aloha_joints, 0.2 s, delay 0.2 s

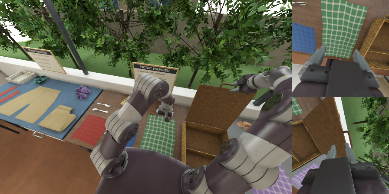R joints 28 32 -9 84 -152 -44 51, 588 -393 549, 60 5 -80, 80 -10 59, 32. L joints -29 38 6 103 0 33 29, 421 -12 288, 0 0 -100, 0 -100 0, 89. Torso joints 884. Base. Head 15 48. Camera 19 18 958, 64 17 -74, 26 -97 0
[-0.508, 0.671, 0.104, 1.791, -0.007, 0.575, 0.513, 0.95, 0.496, 0.555, -0.158, 1.468, -2.660, -0.776, 0.895, 0.34, 0.884, 0.000, 0.000, 0.000, 0.262, 0.839]

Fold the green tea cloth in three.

[-0.396, 0.690, 0.134, 1.801, -0.008, 0.516, 0.403, 0.91, 0.449, 0.288, -0.036, 1.888, -2.270, -0.539, 0.790, 0.34, 0.884, 0.000, 0.000, 0.000, 0.261, 0.839]
